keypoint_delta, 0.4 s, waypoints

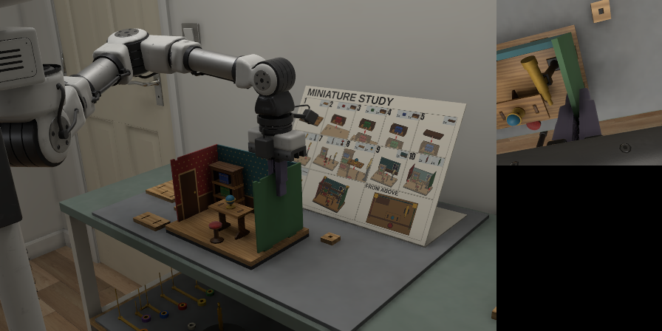R 34 399 996, 0 100 0, 71 0 -70, 3. Base. Camera 543, -2 33 94, 100 7 0

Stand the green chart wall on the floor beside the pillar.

R500505499489500512510500491 B500500500
